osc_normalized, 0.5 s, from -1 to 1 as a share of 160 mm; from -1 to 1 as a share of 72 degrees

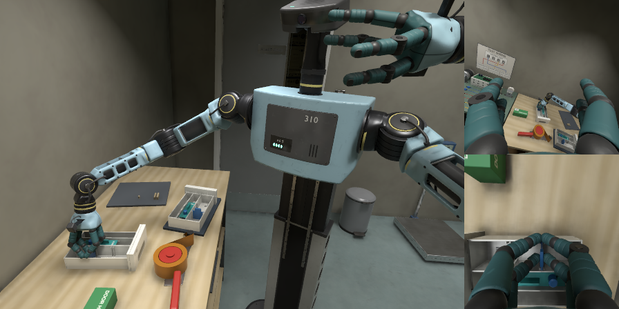R 493 -503 63, 20 15 -97, 59 -81 0, 0, tips 19 -6 130, 19 7 130, -19 9 131, -19 -9 131. L 380 136 691, 48 -87 -7, -80 -47 38, 112, tips 19 66 131, 19 -66 131, -19 -66 131, -19 66 131. Base. Camera 800 223 679, -78 -50 -37, -55 83 4

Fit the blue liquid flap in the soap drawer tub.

[0.001, -0.004, 0.031, 0.000, 0.000, 0.000, 0.54, 0.000, -0.141, 0.017, 0.000, 0.150, 0.022, 0.000, 0.135, 0.018, 0.000, -0.135, 0.018, 0.000, 0.000, 0.000, 0.000, 0.000, 0.000, -1.00, 0.000, 0.000, 0.000, 0.000, 0.000, 0.000, 0.000, 0.000, 0.000, 0.000, 0.000, 0.000, 0.000, 0.000, 0.000]
